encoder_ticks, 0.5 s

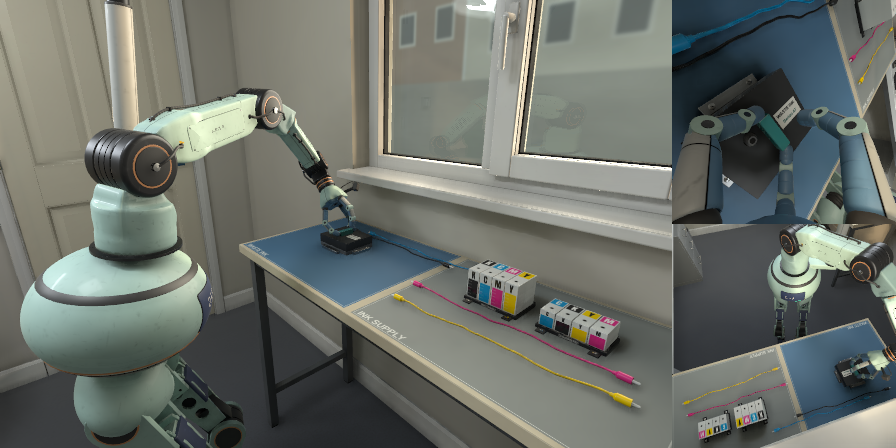R joints -45 66 59 135 -76 15, 500 314 65, 26 -63 -74, -66 -67 34, 49, tips 0 -34 146, 22 13 144, -31 22 146. Torso joints 291. Base. Camera 154 -797 458, 25 92 -31, 96 -28 -3
1533,2803,2717,3588,1180,2222,49,0,-34,146,22,13,144,-31,22,146,291,0,0,2048

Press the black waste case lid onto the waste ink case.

1532,2795,2723,3587,1178,2218,76,0,-47,147,38,22,146,-41,27,146,291,0,0,2048
